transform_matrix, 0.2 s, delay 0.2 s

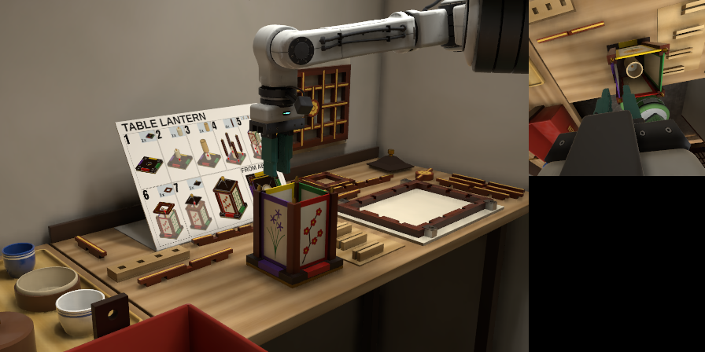R 651 -302 221, 0 0 -100, -67 -75 0, 23. Base. Camera 529 757 511, 13 -95 -28, -99 -14 0
matrix: 0.746 -0.666 0.002 0.651 -0.666 -0.746 -0.004 -0.302 0.004 0.002 -1.000 0.221; gripper: 0.023
base: 0.000 0.000 0.000

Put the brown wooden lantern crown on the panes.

matrix: 0.745 -0.667 0.002 0.651 -0.667 -0.745 -0.003 -0.302 0.003 0.001 -1.000 0.219
base: 0.000 -0.009 -0.013
